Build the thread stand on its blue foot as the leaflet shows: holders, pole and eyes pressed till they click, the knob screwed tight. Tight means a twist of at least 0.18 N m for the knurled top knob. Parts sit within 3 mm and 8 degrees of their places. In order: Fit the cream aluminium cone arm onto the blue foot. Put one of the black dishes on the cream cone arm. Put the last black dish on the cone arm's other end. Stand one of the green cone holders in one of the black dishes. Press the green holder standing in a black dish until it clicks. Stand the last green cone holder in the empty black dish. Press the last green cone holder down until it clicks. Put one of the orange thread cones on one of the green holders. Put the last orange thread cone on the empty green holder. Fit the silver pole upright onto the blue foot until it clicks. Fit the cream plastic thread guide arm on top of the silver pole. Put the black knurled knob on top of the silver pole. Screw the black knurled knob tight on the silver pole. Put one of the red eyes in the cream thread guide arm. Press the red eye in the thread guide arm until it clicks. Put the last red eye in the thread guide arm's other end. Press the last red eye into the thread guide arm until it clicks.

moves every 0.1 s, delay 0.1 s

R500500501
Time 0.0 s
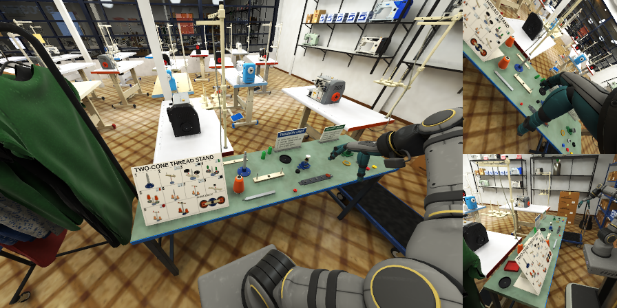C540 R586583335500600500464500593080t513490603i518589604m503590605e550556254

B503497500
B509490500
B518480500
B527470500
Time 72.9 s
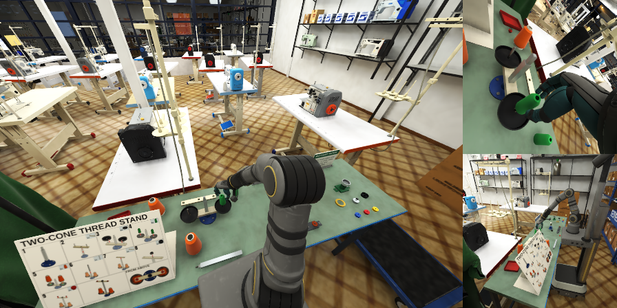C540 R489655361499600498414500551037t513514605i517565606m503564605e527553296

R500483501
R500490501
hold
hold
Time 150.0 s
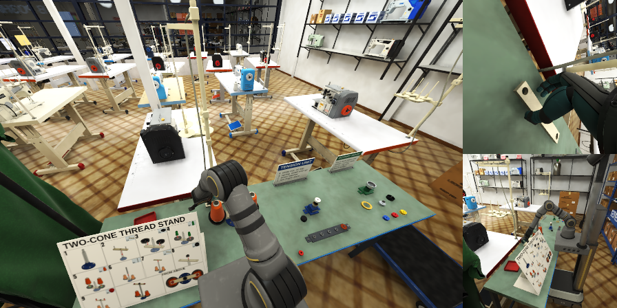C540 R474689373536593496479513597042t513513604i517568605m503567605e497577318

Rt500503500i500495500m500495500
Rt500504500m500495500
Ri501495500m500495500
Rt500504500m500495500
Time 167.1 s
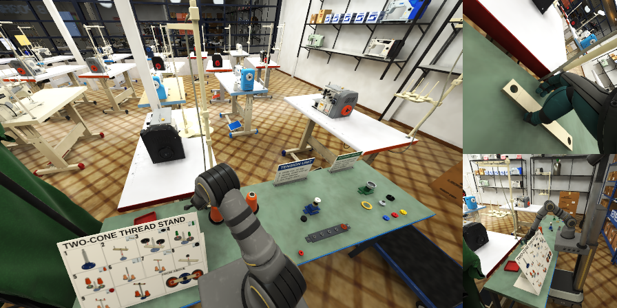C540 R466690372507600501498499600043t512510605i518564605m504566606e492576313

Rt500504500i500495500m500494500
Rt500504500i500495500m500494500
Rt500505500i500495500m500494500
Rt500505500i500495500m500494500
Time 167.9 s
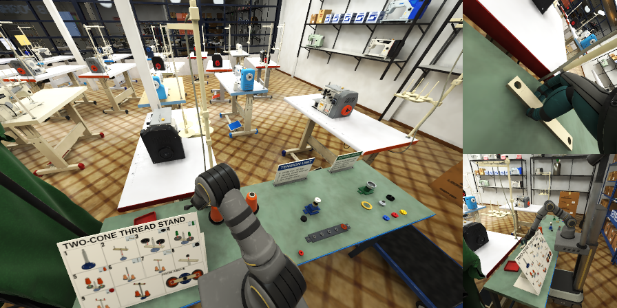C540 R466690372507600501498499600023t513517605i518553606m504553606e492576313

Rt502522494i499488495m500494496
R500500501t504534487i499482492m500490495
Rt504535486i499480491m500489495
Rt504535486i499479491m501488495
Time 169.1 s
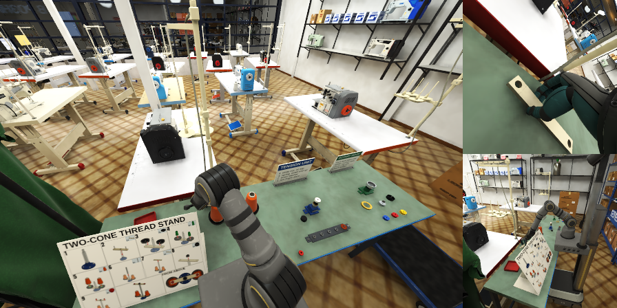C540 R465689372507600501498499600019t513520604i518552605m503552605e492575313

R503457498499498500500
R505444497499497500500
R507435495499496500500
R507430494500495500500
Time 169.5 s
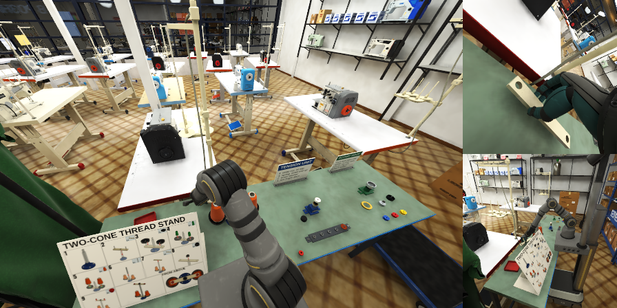C540 R466676372507600501496499600019t511520604i518552605m503552605e499566307

R508427494500494500500
R508426494500494499500
R508426494499494499500
R508426494499494499500
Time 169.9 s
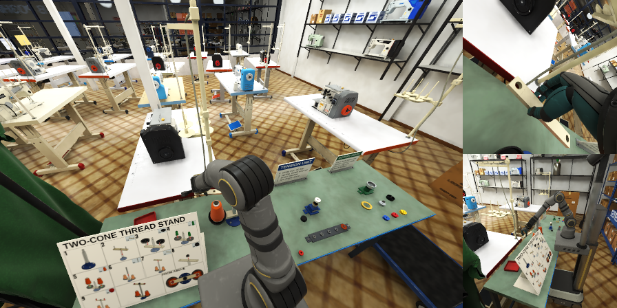C540 R468654370507600502490499600019t511520604i518552605m503552605e510555296

R508426494499494500500
R508426494499494500500
R507426494499494500500
R507426494499493500500t505534485m501487494
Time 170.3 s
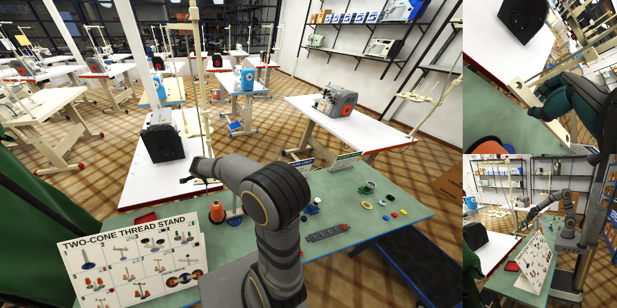C540 R471631368507600502485499599019t511520604i518552605m503552606e518550284

R507426494499493500500
R509426493499493500500
R510427492499493500500
R518436486499493499500
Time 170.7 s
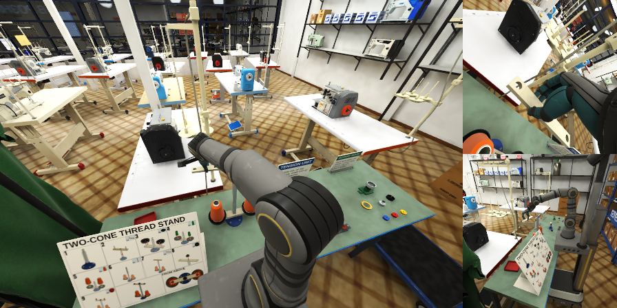C540 R473608366507600501478500598019t511520604i518552605m503552606e522549275

R529451477499494499500
R539473470500495500500
R544495466500495500500
R541509468500495500500
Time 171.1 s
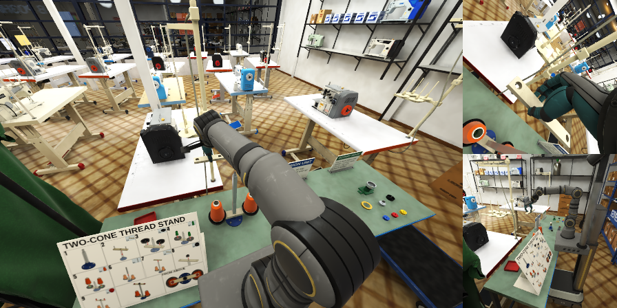C540 R482594359507600502472500596019t511520604i518552605m503552606e527549263

R534515473499496500500t506534485i498479490
R525514482
hold
R507504496
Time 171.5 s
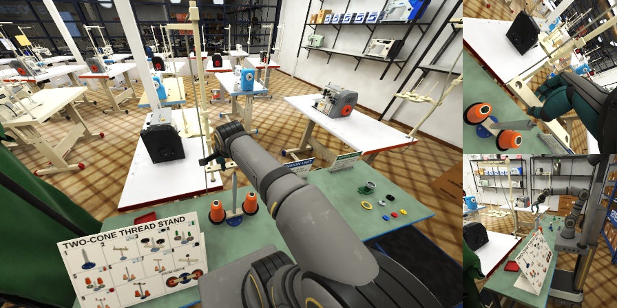C540 R492598351506600502468500595019t513520604i519552605m503552605e532552254

hold
hold
hold
hold
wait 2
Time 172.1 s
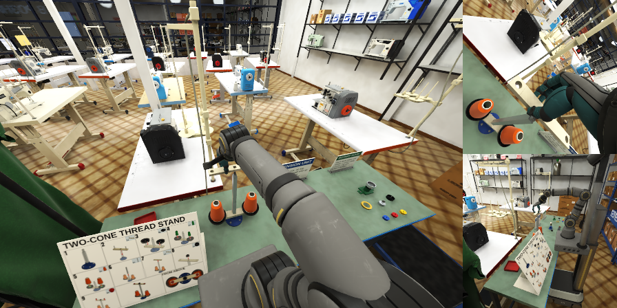C540 R493598350507600501468501595019t513520604i519552605m503552605e532552254

R500500502
hold
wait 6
R500500500501500498500
R500502500503501495500
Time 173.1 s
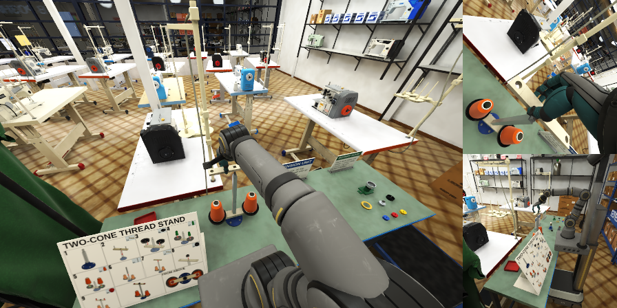C540 R493598350507600501468501595019t513520604i519552605m503552605e532552254

R500504499503502494500
R500506500
R500507500
R500508501
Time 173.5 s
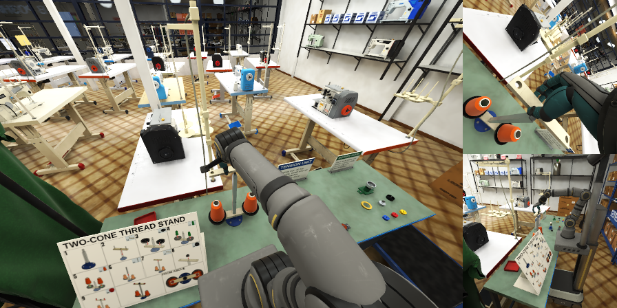C540 R493600350512599504469500595019t513520604i519552605m503552605e531552253

R501508501
R501508501
R501508501
R500507501
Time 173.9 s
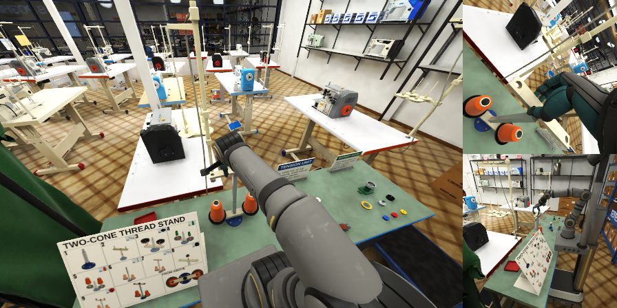C540 R493602350512599504469500595019t513520604i519552605m503552605e531552253

R500508501
R500508501
R500508501
R500508501
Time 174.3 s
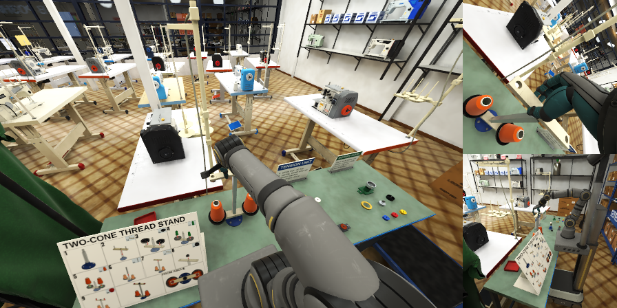C540 R493605350512599504469500595019t513520604i519552605m503552605e531552253

R500507501
R501505501
hold
hold
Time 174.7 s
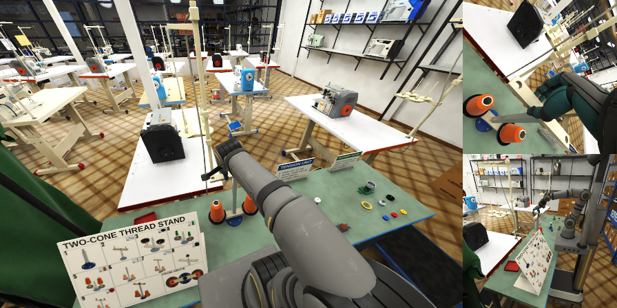C540 R493607350512599504469500595019t513520604i519552605m503552605e531552253

R500500501
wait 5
Rt503519495i498488496m500493497
Rt499500500i500499500m500499500
Rt500499500i500501500m500501500
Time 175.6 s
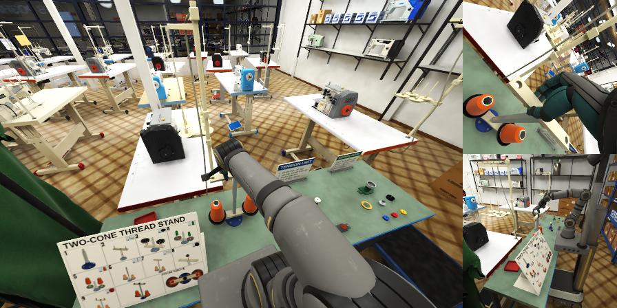C540 R493607350512599504469500595021t513519605i518552605m503552606e531552253

Rt500499500i501502500m500502500
Rt500499500i500502500m500503500
Rt500498500i500503500m500503500
Rt500494500i500509500m500509500
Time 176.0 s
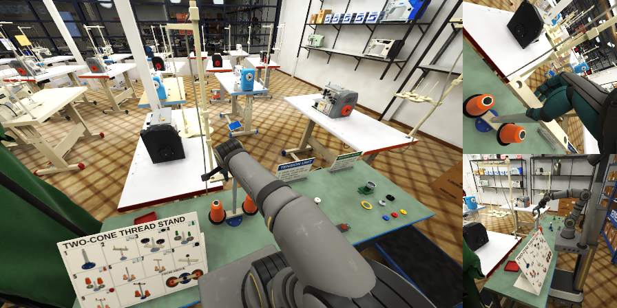C540 R493607350512599504469500595026t513516605i519555605m503556606e531552253

Rt500491500i500514500m500514500
Rt500487500i499517500m500517500
Rt500488500i499515500m500515500
Rt500492500i499510500
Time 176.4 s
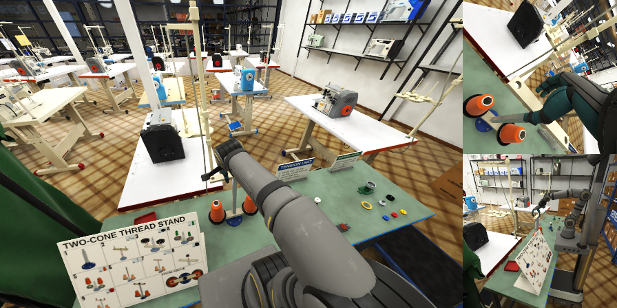C540 R493607350512599504469500595056t512504605i518573606m503573606e530552253

hold
Rt500499500
hold
R500495500
R499486500
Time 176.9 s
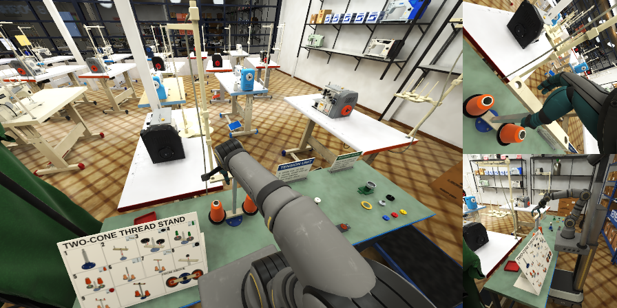C540 R493607350512599504469500595064t512501605i518577606m503577606e531552253

R507480504
R522480510500500501500
R541485518
R556491524500499501500
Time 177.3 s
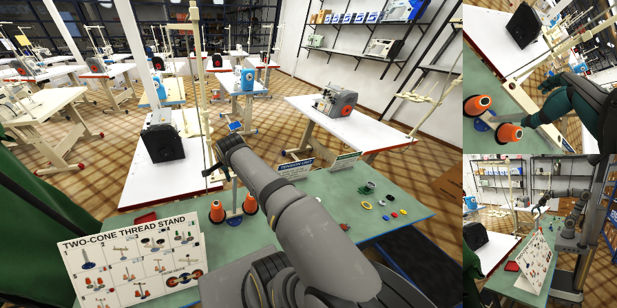C540 R496602351512599504469500595064t512501605i518577606m503577606e532552253

R565496528499499501500
R569499529499499501500
R571500529499500501500
R572500528500500502500
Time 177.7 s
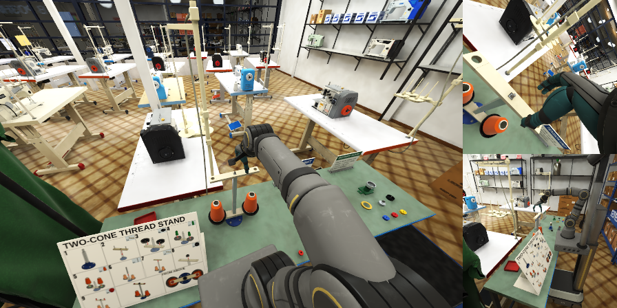C540 R515600359510599503468500595064t512501605i518577606m503577606e533551257

R573500526
R574500523500499501500
R574503516500499501500
R574507507
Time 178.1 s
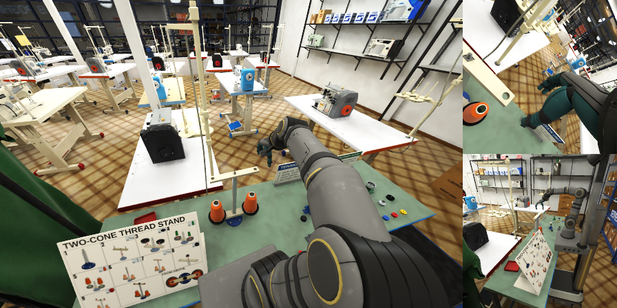C540 R538600367507600503468500595064t512501605i518577606m503577606e533549266

R569517498
R561532491500500501500
R552547487
R543557486499499501500
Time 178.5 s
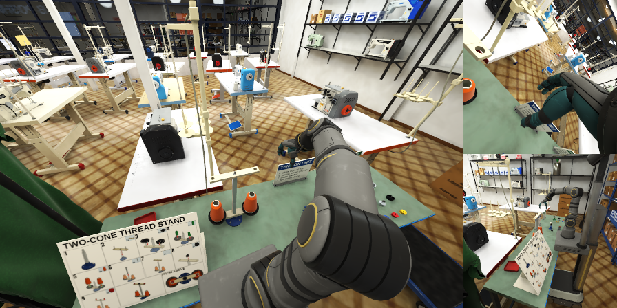C540 R558606366506600502467500595064t512501605i518577606m503577606e532549273

R537563486499499501500
R533566486
R532568486500500501500
R531568486500500501500
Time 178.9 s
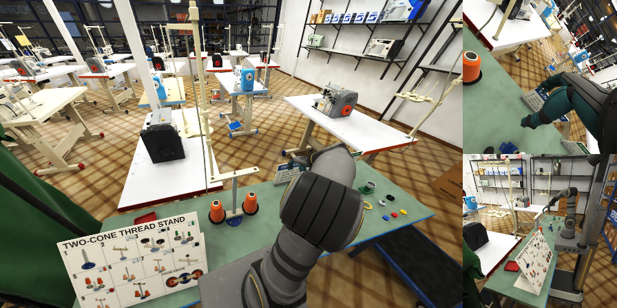C540 R570626362504600501466500594064t512501605i518577606m503577606e529551288

R531569486
R530569487500499501500
R530569486500499501500
R530569486
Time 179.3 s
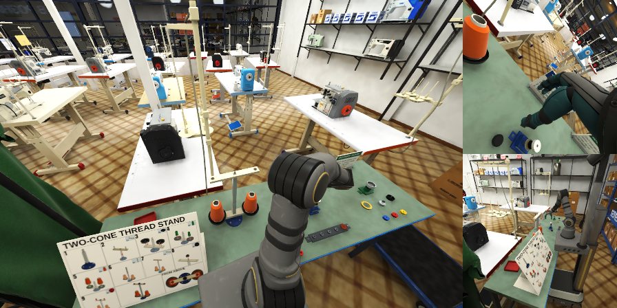C540 R579647357503600501466500594064t512501605i518577606m503577606e533558306

R529567486499500501500
R528564487499500501500
R524557488
R519547490500499501500
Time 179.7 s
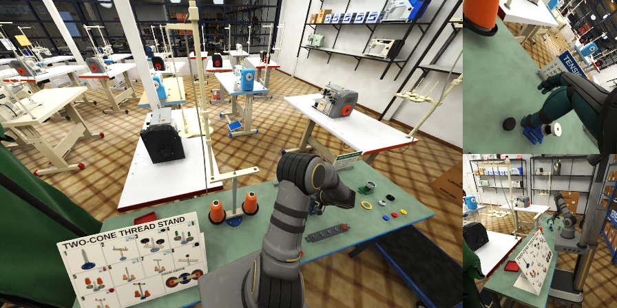C540 R588668353501600500465501594064t512501605i518577606m503577606e544571317

R513533493
R507519496
R503508499500500500500
hold
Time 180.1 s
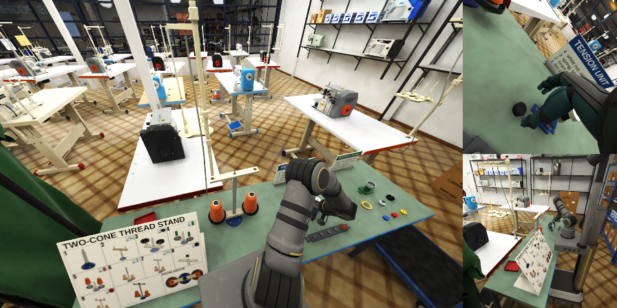C540 R593678351500600500464500593064t512501605i518577606m503577606e549577320

hold
hold
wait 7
R499508498t500503500i500496500m500496500
R500516497
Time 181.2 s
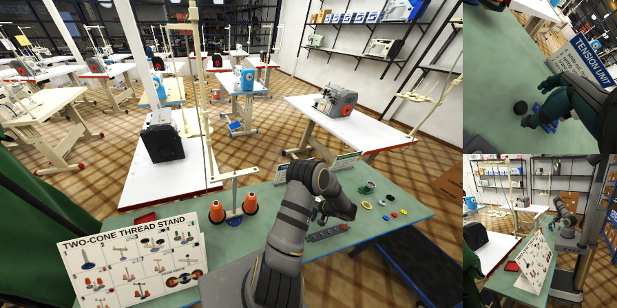C540 R593679351500600500465500594063t512501605i518577606m503577606e549577320

R500524497t500503500m500495500
R500527498t500503500i500496500m500495500
R500525499t500503500i500496500m500495500
R500520500t500503500i500496500m500494500
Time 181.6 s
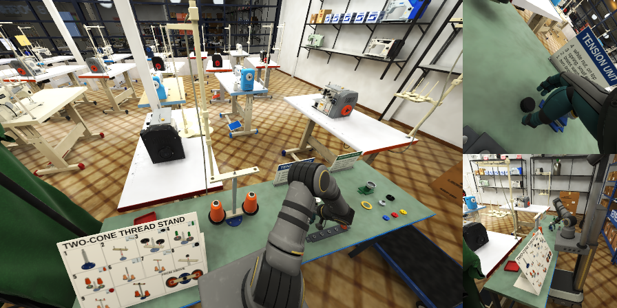C540 R593686350500600500465500594053t513505605i518571606m503570606e552581322

R499513500t500503500i500496500m500494500
Rt500503500i500496500m500494500
Rt500503500i500496500m500494500
Rt500504500i500495500m500493500
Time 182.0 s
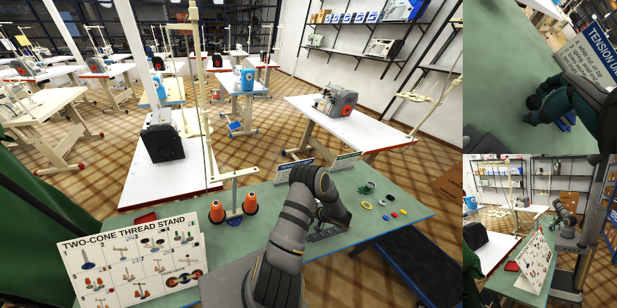C540 R593690350500600500465500594044t513508605i518567606m503563606e554584323

Rt500504500i500495500m500493500
Rt500504500i500494500m500493500
Rt500505500i500494500m500493499
Rt500505500i500494500m500493499
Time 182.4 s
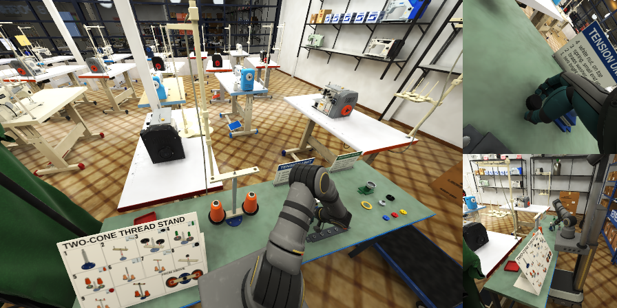C540 R593690350500600500465500594032t513512605i518560606m503555606e554584323

Rt500505500i500494500m500494500
Rt500506500i500494500m500495500
Rt500501500i500494500m500500499
Ri500493499
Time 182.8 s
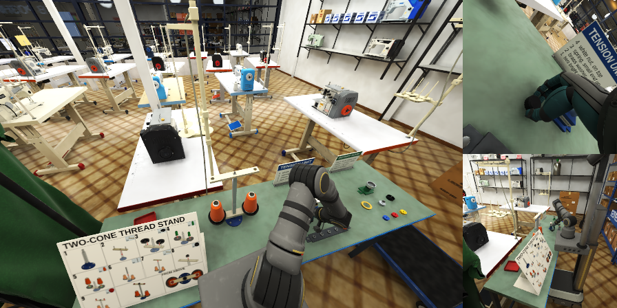C540 R593690350500600500465500594025t513515605i518554606m503551606e554584323

Rt500508499i500496499m500496499
Rt501516497i499494498m500494499
Rt501515497
Rt501515497i499493497m501495498
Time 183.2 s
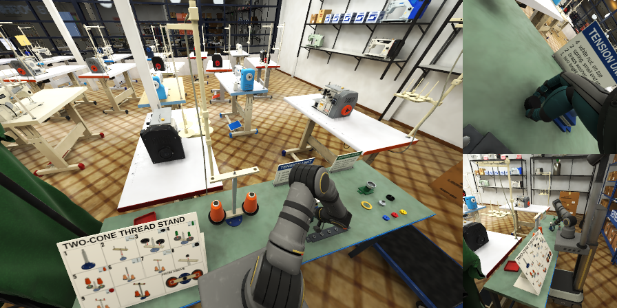C540 R593690350500600500465500594023t513516605i518553606m503550606e554584323

Rt501515497i500492497
Ri500491497m501494497
R500497500
R500489500
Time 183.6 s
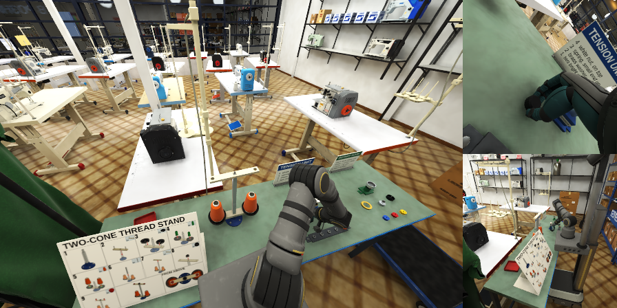C540 R593690350500600500465500594022t513516605i518553605m504550606e553583323

R498478500500499500500
R494464497500496500500
R488452494500491500500e480469487
R483441492500487500500e475463482
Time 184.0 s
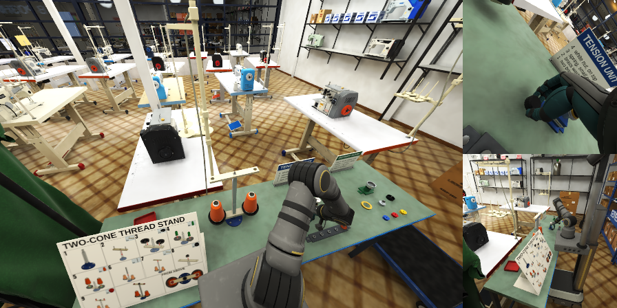C540 R591681349501600500461500592022t513516605i518553605m504550606e550577320

R479434490500484501500t501516496e473460476
R477430488500482501500t501518496i499490497m500493497e472460470
R476429487499481501500t501519495i499489496
R476428487499481500500t502520495m500492496
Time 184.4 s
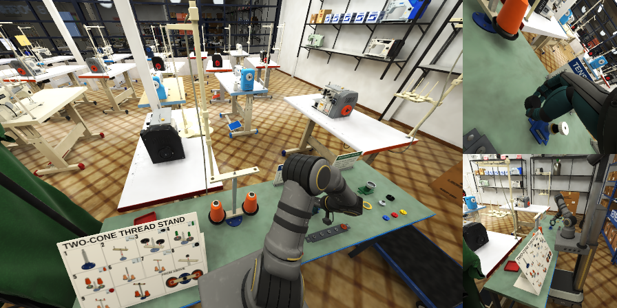C540 R585660346500600501445500584022t513517605i518553605m503550606e541565312

R476428487499481500500
R476427488500481501500t501520495
R477427487500481501500
R477427487499481501500
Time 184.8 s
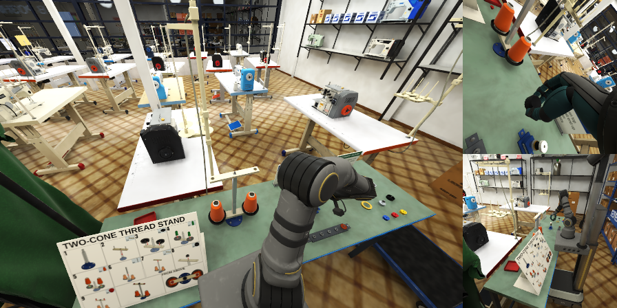C540 R577637342500600501430500571022t514517605i518553605m503549605e534554297

R477428487499481500500
R477428488499480500500
R476429488499480500500
R476431488499478500500
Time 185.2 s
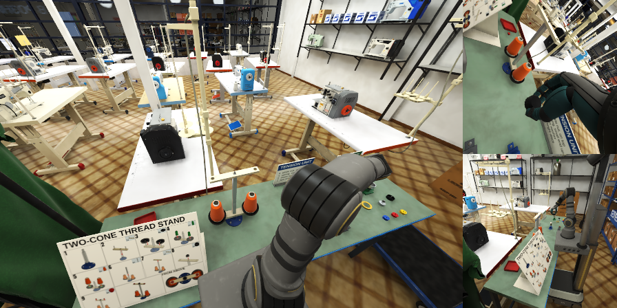C540 R570615338500600500416500555022t513517605i518553605m503549605e532550282

R473435488500477500500
R466440487500479501500
R457448487500482501500
R445464491499485501500
